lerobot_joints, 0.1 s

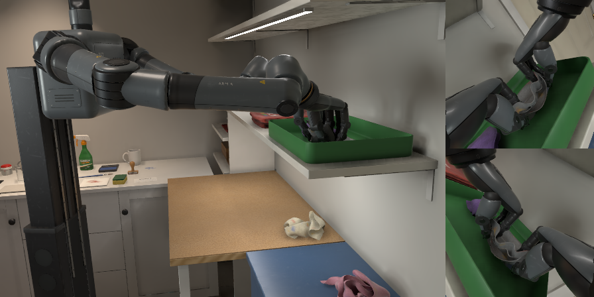R joints 58 54 -52 53 -66 42 132, 754 -231 1261, 22 17 -96, 76 58 28, 0, tips 17 32 125, 24 49 124, 6 48 125, -12 43 119. L joints 65 -2 -49 54 7 -61 56, 730 -147 1259, 27 -3 -96, -95 17 -27, 0, tips 19 -30 124, 24 -48 124, 6 -47 124, -12 -43 119. Torso joints 932. Base. Camera 624 -1211 1463, -13 97 -22, 99 12 -4
{"right_j1.pos": 57.5, "right_j2.pos": 53.8, "right_j3.pos": -51.9, "right_j4.pos": 53.0, "right_j5.pos": -66.5, "right_j6.pos": 42.2, "right_j7.pos": 131.9, "right_grip.pos": 0, "right_thumb_x.pos": 16.7, "right_thumb_y.pos": 32.2, "right_thumb_z.pos": 124.6, "right_index_x.pos": 23.6, "right_index_y.pos": 48.6, "right_index_z.pos": 124.2, "right_middle_x.pos": 5.6, "right_middle_y.pos": 48.4, "right_middle_z.pos": 124.8, "right_ring_x.pos": -12.3, "right_ring_y.pos": 43.3, "right_ring_z.pos": 119.1, "left_j1.pos": 65.4, "left_j2.pos": -1.6, "left_j3.pos": -48.9, "left_j4.pos": 54.4, "left_j5.pos": 7.4, "left_j6.pos": -61.5, "left_j7.pos": 55.7, "left_grip.pos": 0, "left_thumb_x.pos": 18.6, "left_thumb_y.pos": -30.2, "left_thumb_z.pos": 124.3, "left_index_x.pos": 23.5, "left_index_y.pos": -47.6, "left_index_z.pos": 123.9, "left_middle_x.pos": 5.6, "left_middle_y.pos": -46.6, "left_middle_z.pos": 123.9, "left_ring_x.pos": -12.3, "left_ring_y.pos": -43.2, "left_ring_z.pos": 118.8, "t1.pos": 931.5, "forward.pos": 0.0, "left.pos": 0.0, "turn_left.pos": 0.0}

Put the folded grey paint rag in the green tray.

{"right_j1.pos": 57.7, "right_j2.pos": 53.9, "right_j3.pos": -51.9, "right_j4.pos": 52.7, "right_j5.pos": -66.5, "right_j6.pos": 42.5, "right_j7.pos": 131.7, "right_grip.pos": 0, "right_thumb_x.pos": 20.5, "right_thumb_y.pos": 67.6, "right_thumb_z.pos": 108.8, "right_index_x.pos": 22.5, "right_index_y.pos": 30.5, "right_index_z.pos": 115.2, "right_middle_x.pos": 5.6, "right_middle_y.pos": 38.9, "right_middle_z.pos": 119.9, "right_ring_x.pos": -12.4, "right_ring_y.pos": 43.9, "right_ring_z.pos": 119.4, "left_j1.pos": 65.6, "left_j2.pos": -1.6, "left_j3.pos": -48.7, "left_j4.pos": 54.2, "left_j5.pos": 7.9, "left_j6.pos": -61.7, "left_j7.pos": 55.1, "left_grip.pos": 0, "left_thumb_x.pos": 20.9, "left_thumb_y.pos": -64.9, "left_thumb_z.pos": 109.3, "left_index_x.pos": 22.0, "left_index_y.pos": -30.3, "left_index_z.pos": 115.1, "left_middle_x.pos": 5.6, "left_middle_y.pos": -38.8, "left_middle_z.pos": 119.9, "left_ring_x.pos": -11.9, "left_ring_y.pos": -44.0, "left_ring_z.pos": 119.1, "t1.pos": 931.6, "forward.pos": -0.1, "left.pos": 0.0, "turn_left.pos": 0.0}
